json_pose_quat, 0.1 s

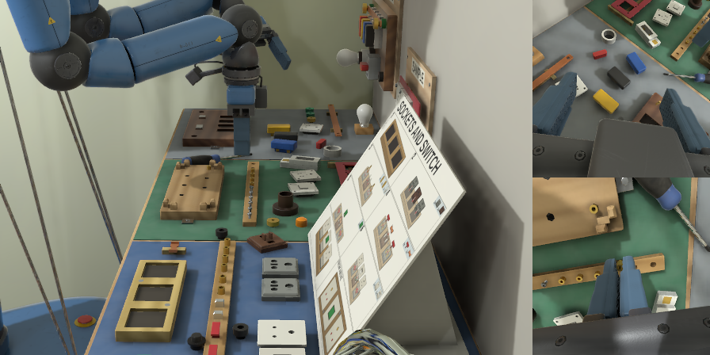R 444 -40 53, 0 0 -100, 1 100 0, 7. L 485 239 151, 44 -69 -57, -85 -53 0, 94. Base. Camera 483 -1483 510, 0 94 -34, 100 0 1
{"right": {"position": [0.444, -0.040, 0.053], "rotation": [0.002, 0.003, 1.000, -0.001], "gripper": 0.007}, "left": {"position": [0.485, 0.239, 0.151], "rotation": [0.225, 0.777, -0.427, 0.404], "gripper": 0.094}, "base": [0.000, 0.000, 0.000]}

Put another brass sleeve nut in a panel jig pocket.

{"right": {"position": [0.399, -0.065, 0.056], "rotation": [0.000, 0.003, 1.000, -0.002], "gripper": 0.000}, "left": {"position": [0.485, 0.239, 0.152], "rotation": [0.224, 0.776, -0.428, 0.405]}}
